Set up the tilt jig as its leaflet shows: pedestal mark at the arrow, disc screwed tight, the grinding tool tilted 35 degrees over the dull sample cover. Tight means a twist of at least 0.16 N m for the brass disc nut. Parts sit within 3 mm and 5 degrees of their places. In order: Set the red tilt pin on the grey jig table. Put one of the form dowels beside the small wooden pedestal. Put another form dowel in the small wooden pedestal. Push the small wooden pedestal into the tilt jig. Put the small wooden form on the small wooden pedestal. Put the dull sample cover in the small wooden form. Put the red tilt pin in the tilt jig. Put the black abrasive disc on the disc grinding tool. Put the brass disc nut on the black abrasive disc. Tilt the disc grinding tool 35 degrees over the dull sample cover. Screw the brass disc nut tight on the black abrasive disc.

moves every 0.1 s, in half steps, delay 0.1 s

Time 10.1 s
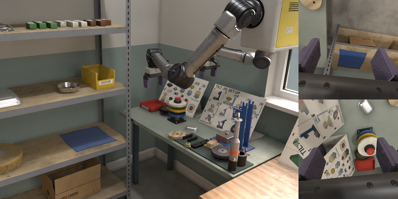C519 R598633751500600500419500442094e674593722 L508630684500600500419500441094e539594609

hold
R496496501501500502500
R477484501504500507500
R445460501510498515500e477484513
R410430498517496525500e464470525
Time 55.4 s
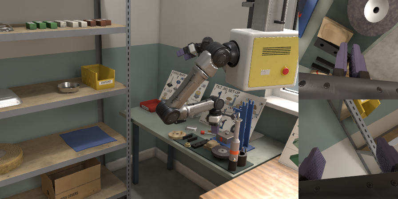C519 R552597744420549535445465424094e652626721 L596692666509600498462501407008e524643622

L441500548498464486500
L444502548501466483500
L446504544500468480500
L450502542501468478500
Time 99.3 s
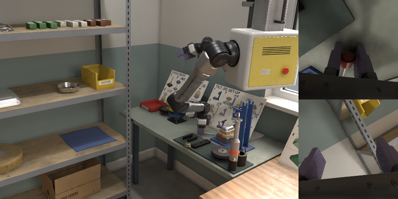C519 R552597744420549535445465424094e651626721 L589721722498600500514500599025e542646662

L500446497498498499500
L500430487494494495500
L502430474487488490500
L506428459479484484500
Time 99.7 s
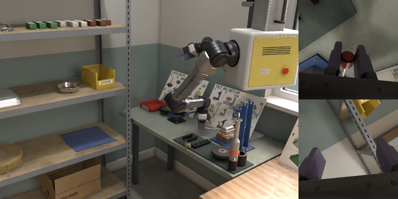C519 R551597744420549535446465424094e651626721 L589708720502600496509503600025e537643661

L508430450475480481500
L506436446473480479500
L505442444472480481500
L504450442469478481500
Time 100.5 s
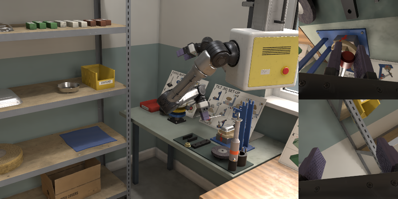C519 R552597744420549535445465424094e651626721 L592685696533587463487543589025e527642648

L509466436468482486500
L512466439465482486500
L512468439464484488500
L515472441464484488500
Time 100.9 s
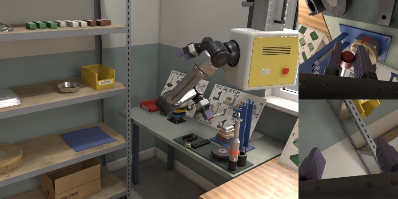C519 R552597744420549535445465424094e651626721 L594678683546573449481564574025e525642640

L518474443466486489500
L521476443466486489500
L526476447464488490500
L532476449463488489500
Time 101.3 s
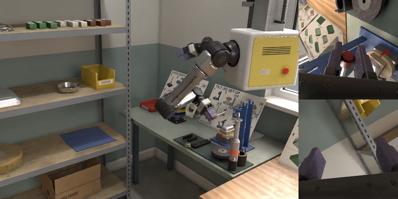C519 R551597744420549535445465424094e651626721 L598673671557554438480582554025e525643633

L538478454463490489500
L544480458463490492500
L548482464468492493500
L541486473474494495500
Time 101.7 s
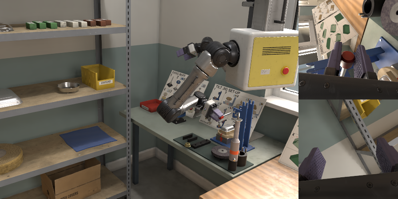C519 R552597744420549535445465424094e651626721 L607668662564533431483594529025e529647629

L527490481481496495500
L514494491490498497500
hold
hold
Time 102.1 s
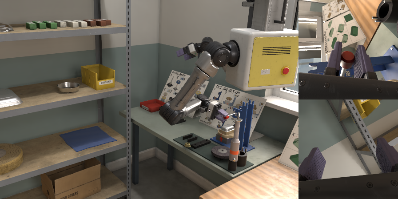C519 R552597744420549535445465424094e651626721 L611667660566526430484597520025e531648627

hold
L500500500500502500500
L505500504499504502500
L507500508499504502500
L508500509
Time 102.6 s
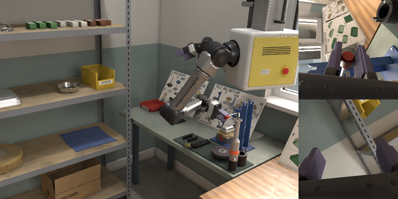C519 R552597744420549535445465424094e651626721 L612667660565526428484597520025e532649629

L510498507
L510498507
L512500507
L511500509
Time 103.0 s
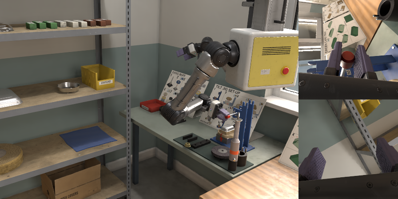C519 R552597744420549535445465424094e651626721 L614667662565526428484597520025e534650631

L510500507
L508500506
L511500506
L510500507
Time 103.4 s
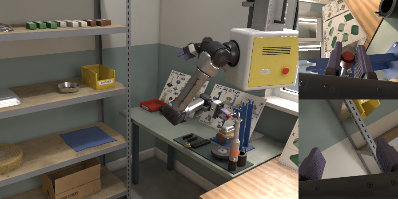C519 R552597744420549535445465424094e651626721 L616667664565526428484597520025e536651633

L510500507
L510500507
L510500507
L510500507
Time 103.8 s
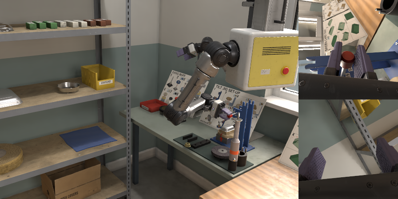C519 R552597744420549535445465424094e651626721 L618667665565526428484597520025e537651634

L510500507
L511500506
L511500506
L510500507
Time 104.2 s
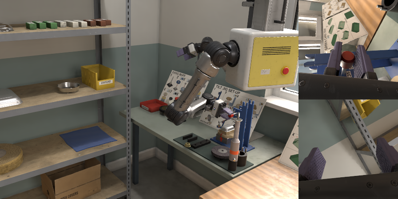C519 R551597744420549535445465424094e651626721 L620667667565526428484597520025e539652636

L510500507
L510500507
L510500507
L510500507
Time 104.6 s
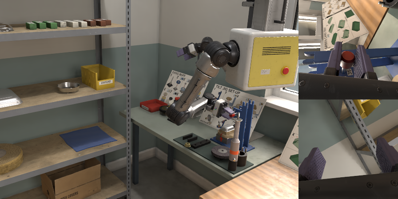C519 R551597744420549535445465424094e651626721 L622667668565526428484597520025e541653638

L510500507
L510500507
L511500506
L511500506
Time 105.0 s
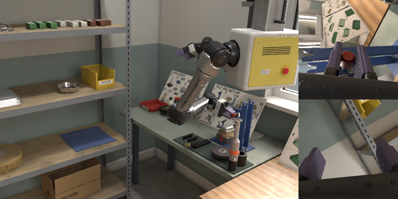C519 R551597744420549535445465424094e651626721 L624667670565526428484597520025e542653639

L510500507
L510500507
L511500506
L511500506
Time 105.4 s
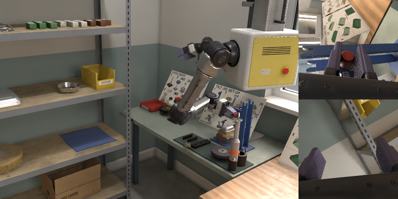C519 R552597744420549535445465424094e651626721 L626667671565526428484597520025e544654641

L510500507
L510500507
L506500505
L503500502
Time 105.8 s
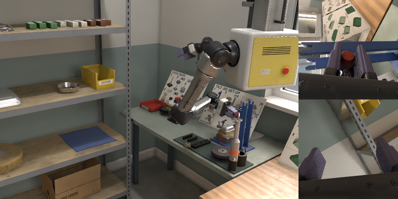C519 R551597744420549535445465424094e651626721 L628667672564526428484597520025e546654642

hold
hold
L502500501
hold
R500500500 L500500500
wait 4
R498500499
L500500500500500500517
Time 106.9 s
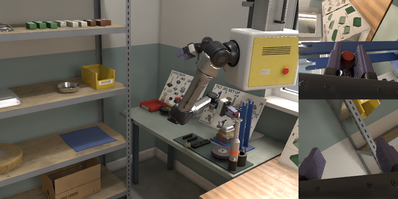C519 R551597744420549535445465424094e651626721 L628667672565526428484597520025e546654642

hold
hold
hold
hold
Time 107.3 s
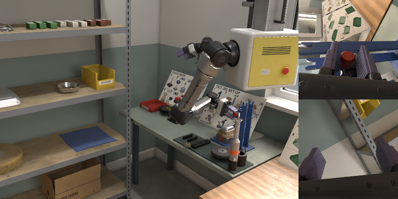C519 R551597744420549535445465424094e651626721 L628667672565526428484597520042e546654642

hold
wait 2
L477496510
L454492520500500500484
L433494529
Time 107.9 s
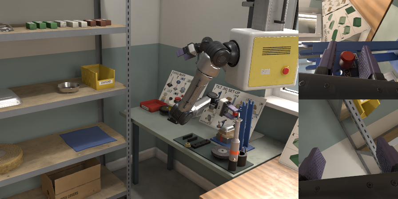C519 R551597744420549535445465424094e651626721 L625667673565526428484597520042e543653643

L424500530e449470514
L416506531e438460518
L410510532e437454520
L424510527e448458518
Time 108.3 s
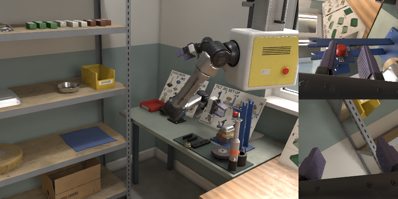C519 R551597744420549535445465424094e651626721 L608667680565526428484597520031e531645646

L445508519e465472513
L473504509
hold
hold
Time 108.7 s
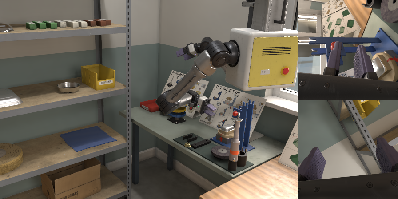C519 R551597744420549535445465424094e651626721 L598668683565526428484597520026e527642648

hold
R502500501 L502500501 B500499502
B499499510
B497499521
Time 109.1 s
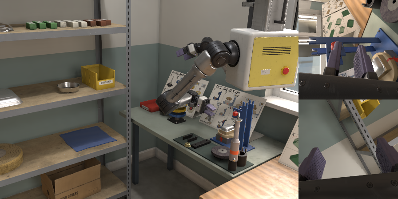C519 R551597743420549534446465423094e651626721 L599668683565526429484597520026e527642647

B496499533
B494498543
B493498552
B491498561
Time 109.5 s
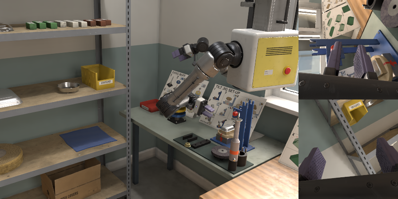C519 R540597730416549524456465418094e641626720 L594668675573526437482597518026e527642631

B490498569
B489498574
B488498578
B488499581
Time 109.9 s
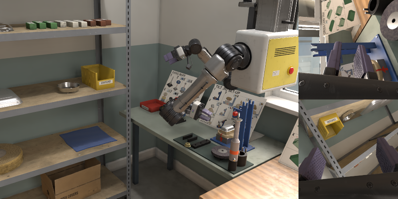C519 R524597702413549506474465410094e626626714 L588668660585526454478597514026e533642603

B488500583
B488501581
B488502579
B488502575
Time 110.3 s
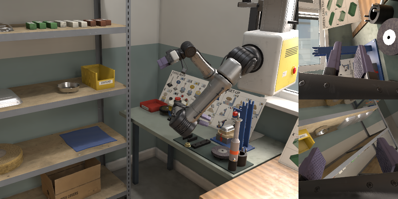C519 R512597667414549486496465406094e609626702 L585668641593526475475597508026e545642572

B490502570
B491503563
B493503555
B494502546
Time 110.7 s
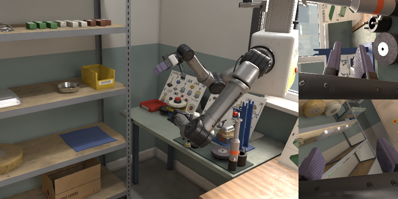C519 R509597637418549470514465407094e597626690 L585668626596526493474597504026e558642550

B495502535
B497502525
B498501513
hold
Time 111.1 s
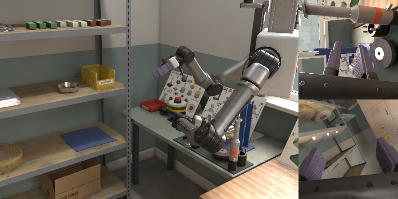C519 R509597624421549463521465409094e593626684 L586668619597526501474597501026e565642542

hold
hold
hold
hold
